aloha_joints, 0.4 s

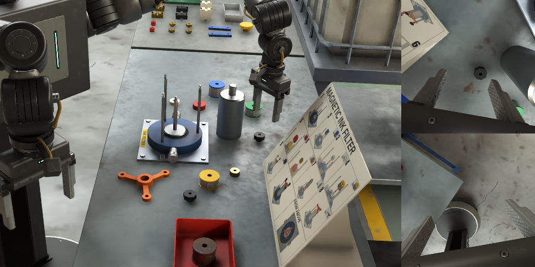R joints 132 24 -129 89 -71 38 148, 563 -266 283, 0 0 -100, 0 -100 0, 110. L joints 125 62 -134 97 -75 14 23, 468 525 125, 0 0 -100, -99 13 0, 66. Torso joints 661. Base. Camera 1293 -689 947, -56 64 -53, 73 68 5
[2.176, 1.089, -2.346, 1.694, -1.311, 0.240, 0.398, 0.60, 2.308, 0.415, -2.258, 1.552, -1.248, 0.670, 2.583, 1.00, 0.661, 0.000, 0.000, 0.000]

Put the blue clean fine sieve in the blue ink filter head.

[2.208, 1.163, -2.371, 1.637, -1.354, 0.223, 0.269, 0.60, 2.308, 0.415, -2.259, 1.551, -1.248, 0.670, 2.582, 1.00, 0.661, 0.000, 0.000, 0.000]
